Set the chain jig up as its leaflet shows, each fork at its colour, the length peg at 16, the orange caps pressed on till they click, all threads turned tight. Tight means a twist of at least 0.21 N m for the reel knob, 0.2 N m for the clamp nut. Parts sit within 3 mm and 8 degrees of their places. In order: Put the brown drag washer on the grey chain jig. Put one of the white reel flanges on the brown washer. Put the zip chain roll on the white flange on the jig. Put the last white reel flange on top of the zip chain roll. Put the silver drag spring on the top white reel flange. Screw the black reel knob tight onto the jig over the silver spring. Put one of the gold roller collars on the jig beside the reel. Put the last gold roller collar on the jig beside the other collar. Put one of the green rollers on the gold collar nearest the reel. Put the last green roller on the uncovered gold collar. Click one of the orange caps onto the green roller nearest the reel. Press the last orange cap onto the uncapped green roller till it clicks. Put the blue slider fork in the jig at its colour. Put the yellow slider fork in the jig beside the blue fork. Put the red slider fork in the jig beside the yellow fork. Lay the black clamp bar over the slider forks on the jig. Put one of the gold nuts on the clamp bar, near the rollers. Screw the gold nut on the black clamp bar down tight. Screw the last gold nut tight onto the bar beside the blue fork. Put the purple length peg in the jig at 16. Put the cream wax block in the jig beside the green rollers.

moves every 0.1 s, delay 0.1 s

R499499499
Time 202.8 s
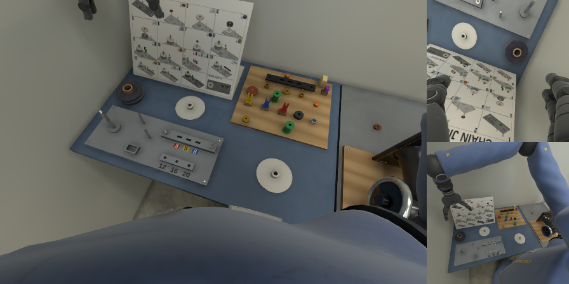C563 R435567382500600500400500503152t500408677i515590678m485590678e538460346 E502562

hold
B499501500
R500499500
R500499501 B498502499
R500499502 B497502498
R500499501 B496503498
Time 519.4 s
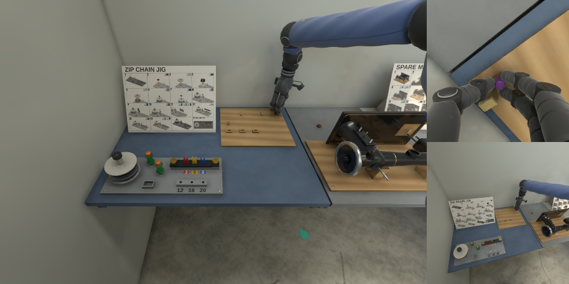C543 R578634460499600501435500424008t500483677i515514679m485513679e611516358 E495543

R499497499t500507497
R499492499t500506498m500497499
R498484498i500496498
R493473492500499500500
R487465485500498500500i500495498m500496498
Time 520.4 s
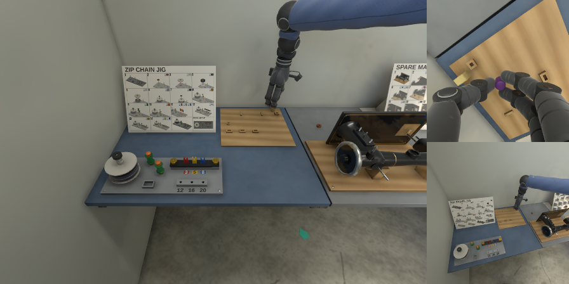C543 R563616445500600502441501419005t500485676i515514678m485512678e617505351 E495543

R459492457499494500500e503493495
R459494457499494500500e501495497
R459495456499495500500e499496499
R459497456499495501500e497497500
R459498456499494501500e494497502
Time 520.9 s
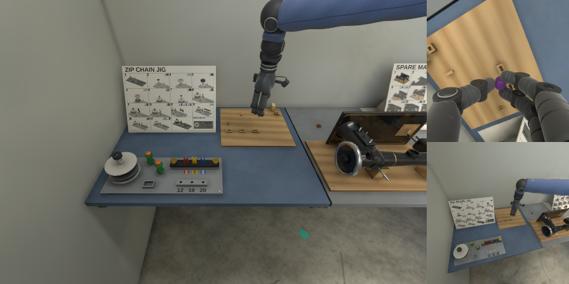C543 R543613423500600502450502414005t500485676i515514678m485512678e619499348 E495543

R459499456498494501500e492498504
R458499457499494500500
R458501457499494500500
R459502456499494501500
R460503456499494501500e486499507
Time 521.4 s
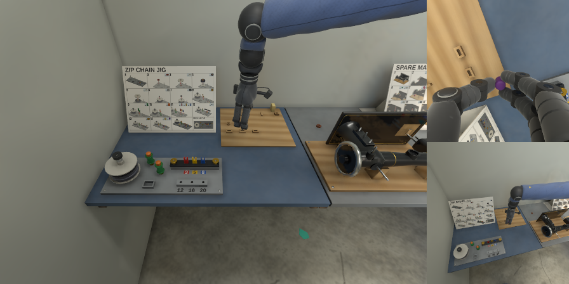C543 R522614400500600502459502409005t500485676i515514678m485512678e614497349 E495543

R459503457499494501500e480498509
R459504457499494500500e476499511
R459506457499494500500e475501512
R459507457499494501500e473501512
R459508457499495501500
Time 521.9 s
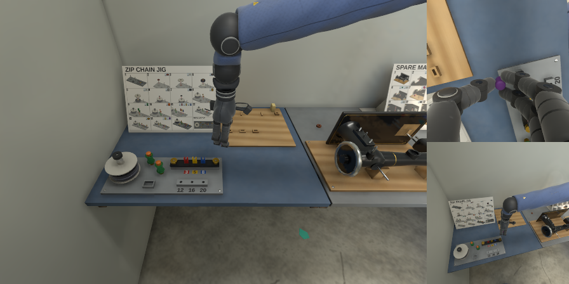C543 R502616378500600502469502405005t500485676i515514678m485512678e603494354 E495543

R460509457499495500500
R461511457499494500500
R461513459499494501500
R464517461499495501500e462509513
R472518470500496500500
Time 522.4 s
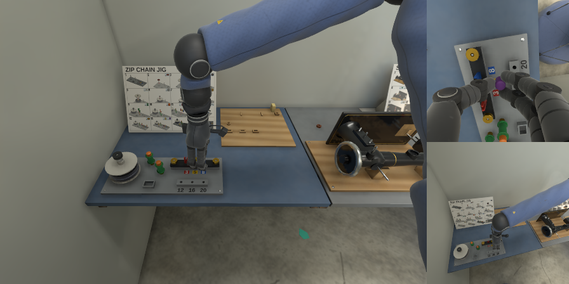C543 R482623357500600501479501402005t500485676i515514678m485512678e584496362 E495543

R483517481500497500500
R492511491
hold
hold
R499498498
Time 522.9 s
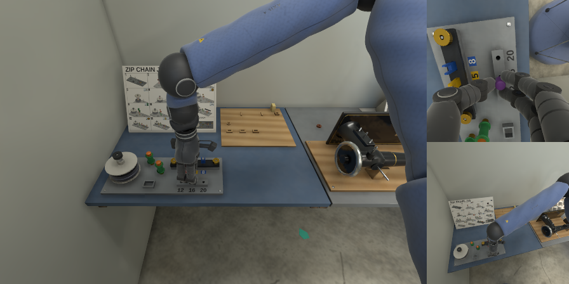C543 R475629350500600501482501402005t500485676i515514678m485512678e573499365 E495543

hold
R499500499500500501500
R499502499
R500504499
R499504499
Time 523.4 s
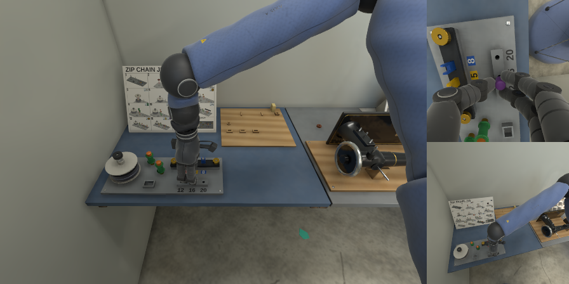C543 R475630350499600501482500402005t500485676i515514678m485512678e574500365 E495543

R499504499
R499504499
R500504499
R500504499
R499504499
